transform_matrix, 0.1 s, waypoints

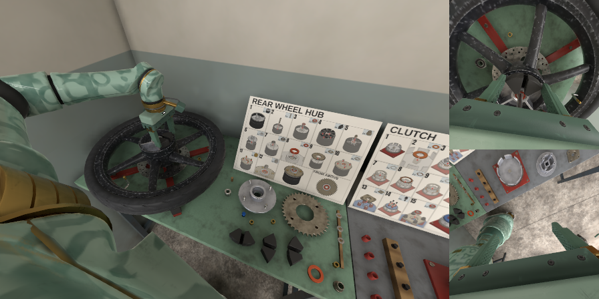R 313 -476 381, 1 0 -100, 0 -100 0, 110. L 398 497 164, -1 0 -100, -98 -22 1, 74. Base. Head 35 45. Camera 135 47 570, 58 41 -71, 57 -82 0
right matrix: 1.000 0.000 0.010 0.313 0.000 -1.000 0.004 -0.476 0.010 -0.004 -1.000 0.381; gripper: 0.110
left matrix: 0.218 -0.976 -0.006 0.398 -0.976 -0.218 0.001 0.497 -0.002 0.006 -1.000 0.164; gripper: 0.074
base: 0.000 0.000 0.000
head: 0.610 0.785

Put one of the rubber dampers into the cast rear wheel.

right matrix: 1.000 -0.001 0.001 0.314 -0.001 -1.000 -0.001 -0.476 0.001 0.001 -1.000 0.381
left matrix: 0.211 -0.977 -0.008 0.398 -0.977 -0.211 -0.001 0.497 0.000 0.008 -1.000 0.148; gripper: 0.070
head: 0.607 0.786
